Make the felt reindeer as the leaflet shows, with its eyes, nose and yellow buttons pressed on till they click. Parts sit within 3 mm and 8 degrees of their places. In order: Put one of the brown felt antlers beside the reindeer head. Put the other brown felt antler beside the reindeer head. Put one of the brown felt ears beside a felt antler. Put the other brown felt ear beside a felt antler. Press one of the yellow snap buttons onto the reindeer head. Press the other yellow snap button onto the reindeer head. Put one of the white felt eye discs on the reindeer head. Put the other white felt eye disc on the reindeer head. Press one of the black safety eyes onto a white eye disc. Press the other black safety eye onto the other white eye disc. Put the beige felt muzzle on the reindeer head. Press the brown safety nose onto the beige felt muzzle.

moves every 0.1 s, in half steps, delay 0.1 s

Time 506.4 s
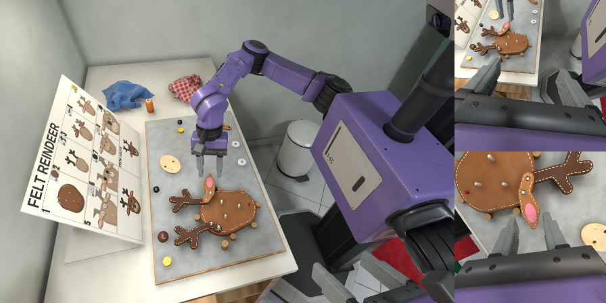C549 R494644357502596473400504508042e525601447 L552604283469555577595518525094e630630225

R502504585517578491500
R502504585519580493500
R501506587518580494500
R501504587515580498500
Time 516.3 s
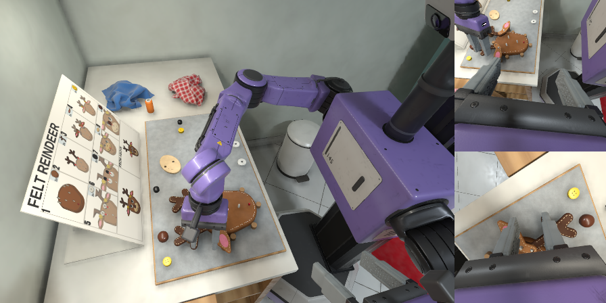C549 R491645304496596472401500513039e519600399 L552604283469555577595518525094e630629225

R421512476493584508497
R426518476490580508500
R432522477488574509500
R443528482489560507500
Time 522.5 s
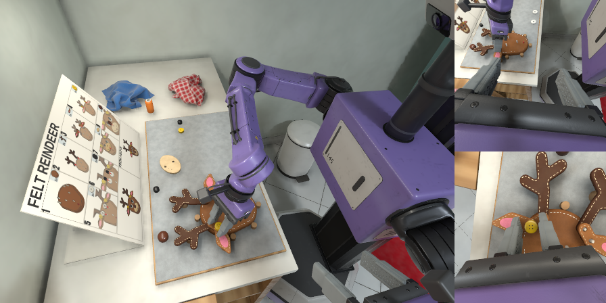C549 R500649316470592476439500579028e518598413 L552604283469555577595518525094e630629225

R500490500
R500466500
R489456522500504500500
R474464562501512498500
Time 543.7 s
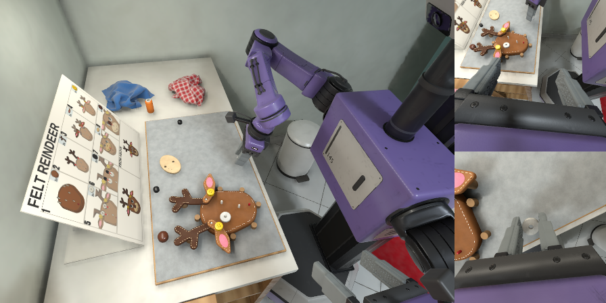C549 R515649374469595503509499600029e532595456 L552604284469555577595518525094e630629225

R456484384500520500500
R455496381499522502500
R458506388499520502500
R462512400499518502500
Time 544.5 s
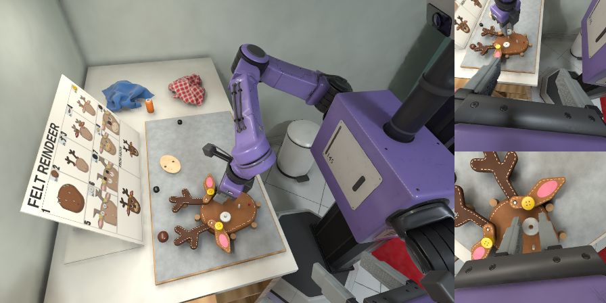C549 R501647339471595511531498595029e520591417 L552604283469555577595518525094e630629225

hold
R500500500500500500500
R500500500
hold
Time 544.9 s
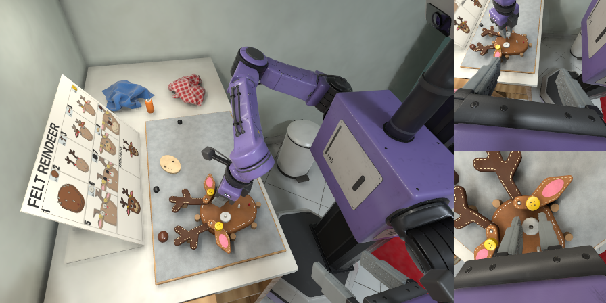C549 R501649338470595510532500595029e519592417 L552604284469555577595518525094e630629225

R500504500
R503506499
R503510499
R501510498
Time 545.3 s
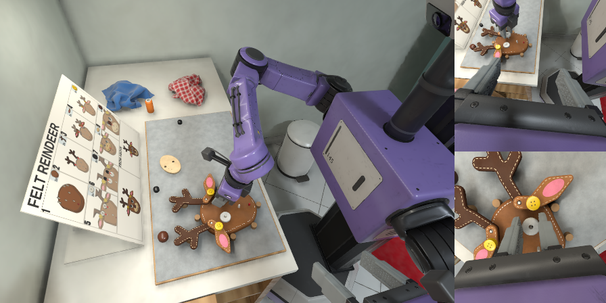C549 R501649338471595510532499595029e519593416 L552604283469555577595518525094e630629225

R500510500
R500510500
R500510500
R500512500
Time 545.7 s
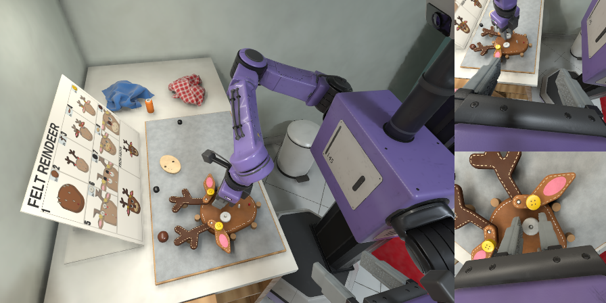C549 R501651338471595510532499595029e519594416 L552604283469555577595518525094e630629225

R500510500
R499510502
hold
hold
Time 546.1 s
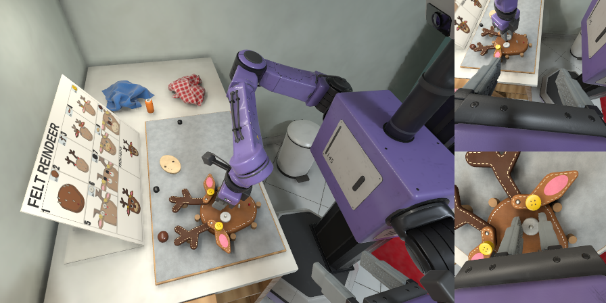C549 R501653338471595511532499595029e519595416 L552604283469555577595518525094e630629225

hold
R502504501500500500510
R502504501500500500507
hold
hold
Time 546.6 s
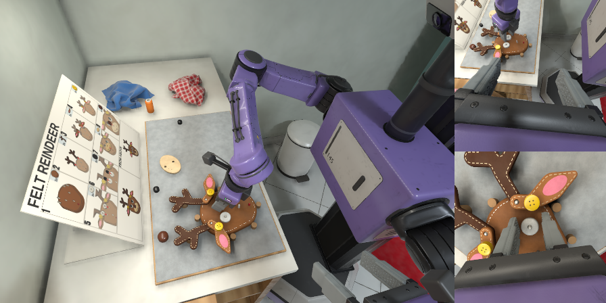C549 R501653338470595510532500595037e519595416 L552604284469555577595518525094e630629225

R500498500
R500480500
R495454501500498500500
R474426505500488500500
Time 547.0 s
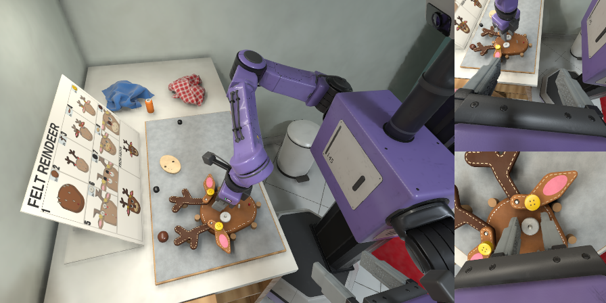C549 R501652338471595510532499595036e519594416 L552604283469555577595518525094e630629225

R447414510500476500500
R413426515498462499500
R387450520498450499497
R370474526497442501500
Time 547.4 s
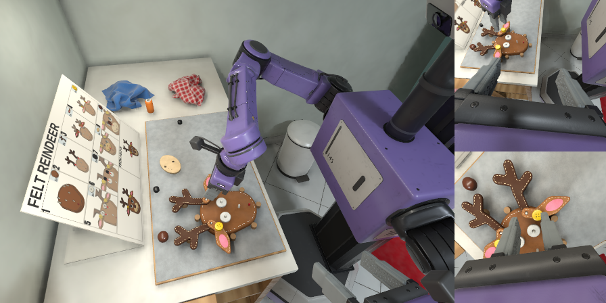C549 R493639339470595506519500598036e521588419 L552604283469555577595518525094e630629225

R364492528498440503500
R364512528498440508500
R370532526498444508500
R390558523498452508500
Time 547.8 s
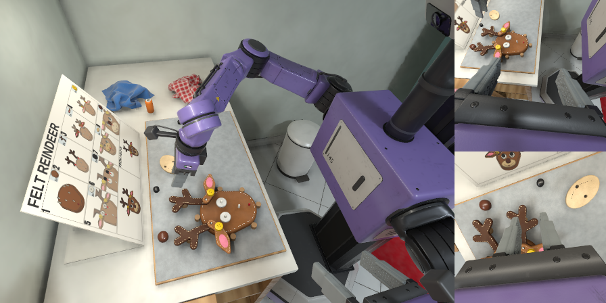C549 R469636345469595494482500598033e520591424 L552604284469555577595518525094e630629225

R419578519498464508500
R452580510499478506500
R478566505
R493540500
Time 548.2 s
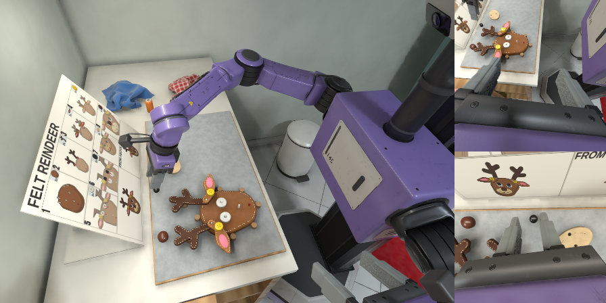C549 R452647349468594485458500591033e518599425 L552604284469555577595518525094e630629225

hold
hold
hold
hold
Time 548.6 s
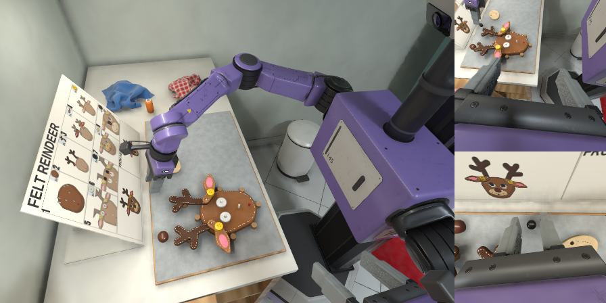C549 R452652349467593485457500590033e518602426 L552604283469555577595518525094e630629225

R502514501499498502497
R504526500499498502496
R504530500500498500497
R503524499500500500500
R500514500
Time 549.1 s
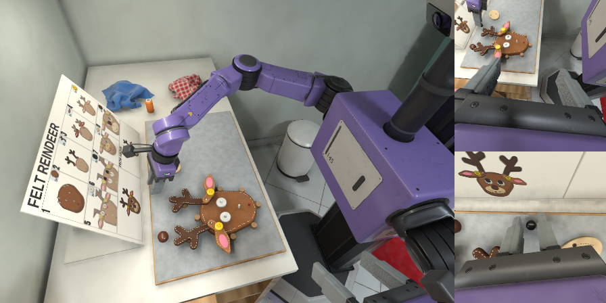C549 R452656349467593484456500590027e518604427 L552604284469555577595518525094e630629225

hold
hold
R500500500500500500496
hold
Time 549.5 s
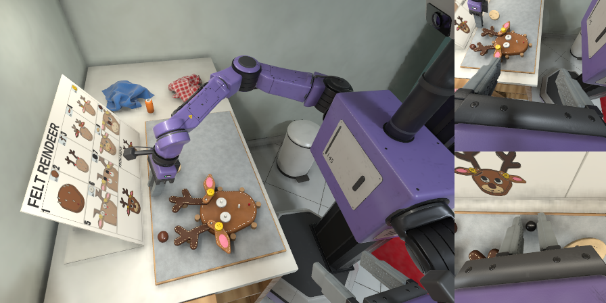C549 R452658349467593484457500590027e518605427 L552604283469555577595518525094e630629225

R500500500500500500496
hold
R500500500500500500496
hold
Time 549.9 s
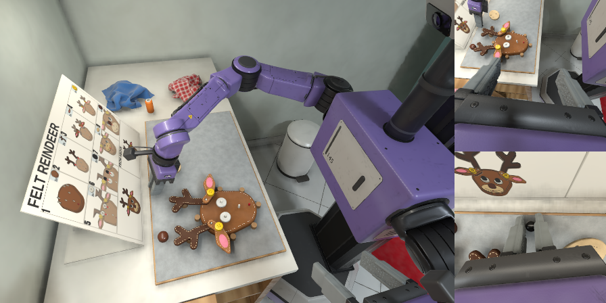C549 R452658349467593484457500590019e518605427 L552604283469555577595518525094e630629225

hold
hold
R503480499500498500491
R510458495500496500491
R534438486500490500491e505476508
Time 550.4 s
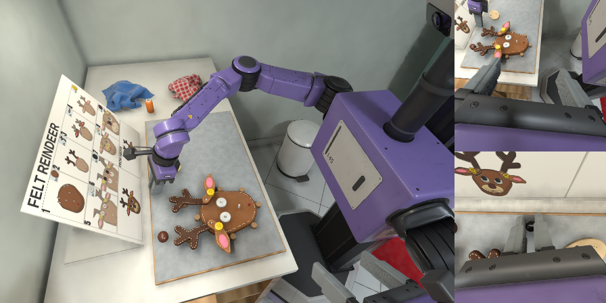C549 R452657349467593484456500590017e518604427 L552604283469555577595518525094e630629225

R559432475501484498500
R589446465501476498500
R609464456501468498500
R619482450501464498500
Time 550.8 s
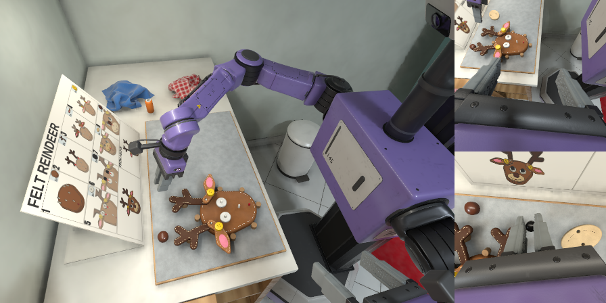C549 R461646344469593482448499586017e519599428 L552604283469555577595518525094e630629225

R624494449501464498500
R625500447499464497500
R624502449499464497500
R616506451498466499500
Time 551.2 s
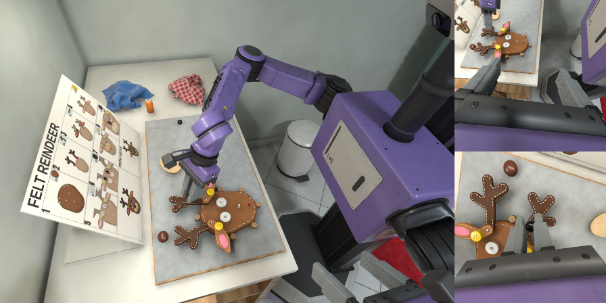C549 R483644335474593476431499572017e520597429 L552604283469555577595518525094e630629225

R603512457500470500500
R578518468500476500500
R550522479498484499500
R525518489
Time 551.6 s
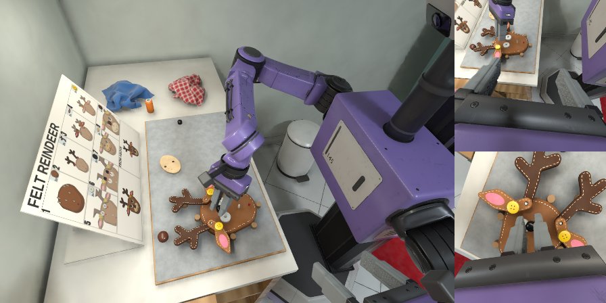C549 R502646326479593471418499557017e519597426 L552604283469555577595518525094e630629225

R511510497
R503502499
hold
hold
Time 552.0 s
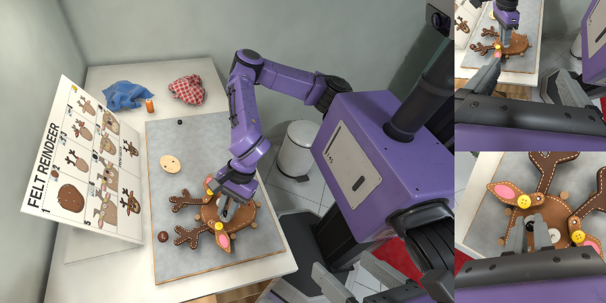C549 R505648325480593469416500555017e519598426 L552604283469555577595518525094e630629225

R498500499
R497502498
R497504498
R498508499
R500512500
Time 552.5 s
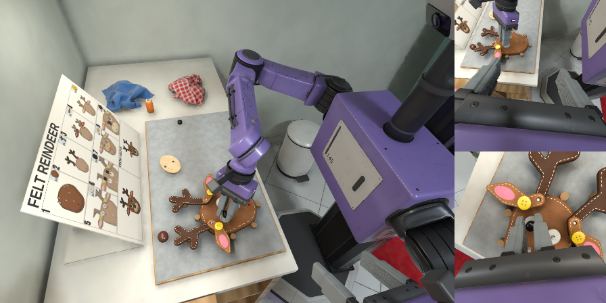C549 R505648324480593470416500555017e519599425 L552604283469555577595518525094e630629225

R500514500
R500514500
R500514500
R500518500
